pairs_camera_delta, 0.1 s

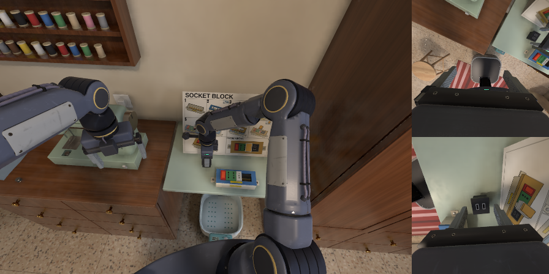R 5 96 849, 0 65 76, 2 -76 65, 61. L -242 63 540, 0 65 76, 96 -21 19, 110. Base. Camera 1547, 1 -65 -76

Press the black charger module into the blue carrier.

R: position x=+0 y=+0 z=+1 rotation rx=+0.2 ry=-0.1 rz=+0.1 | L: position x=+0 y=+0 z=+0 | base forward=+0 left=+0 turn_left=+0.0
